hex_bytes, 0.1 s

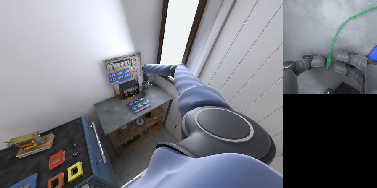R 53 835 964, 0 100 0, -43 0 -90, 22, tips 0 -24 159, 15 21 160, -15 21 160. Base. Head -41 41. Camera 1642, 0 67 75, 100 0 0

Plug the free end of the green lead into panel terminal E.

804801824800800800E11800800800800800800800800800800800800800800
